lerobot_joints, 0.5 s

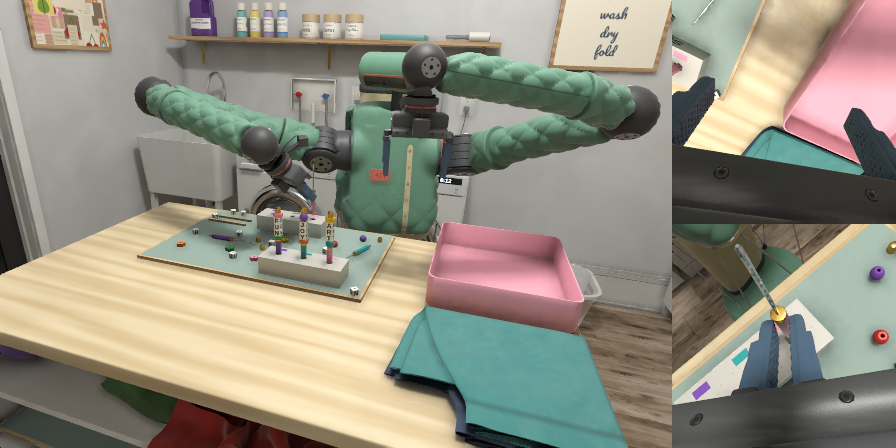R joints -36 113 42 131 152 -77 -90, 458 -249 981, -49 51 -71, 72 70 1, 11. L joints 114 29 -86 107 -65 98 -100, 642 -6 1104, 0 0 -100, 0 100 0, 110. Torso joints 479. Camera 1542 -135 1322, -93 -3 -36, -5 100 3
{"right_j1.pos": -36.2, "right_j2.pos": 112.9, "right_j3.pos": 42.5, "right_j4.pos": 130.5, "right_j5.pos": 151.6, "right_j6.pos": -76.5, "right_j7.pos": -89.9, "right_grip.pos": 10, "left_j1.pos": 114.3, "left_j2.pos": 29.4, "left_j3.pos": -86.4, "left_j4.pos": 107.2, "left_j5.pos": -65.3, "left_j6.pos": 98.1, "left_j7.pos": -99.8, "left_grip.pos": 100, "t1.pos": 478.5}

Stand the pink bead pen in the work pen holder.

{"right_j1.pos": -37.6, "right_j2.pos": 113.4, "right_j3.pos": 41.6, "right_j4.pos": 130.4, "right_j5.pos": 150.9, "right_j6.pos": -75.8, "right_j7.pos": -90.4, "right_grip.pos": 8, "left_j1.pos": 114.3, "left_j2.pos": 29.4, "left_j3.pos": -86.4, "left_j4.pos": 107.2, "left_j5.pos": -65.3, "left_j6.pos": 98.1, "left_j7.pos": -99.8, "left_grip.pos": 100, "t1.pos": 478.5}
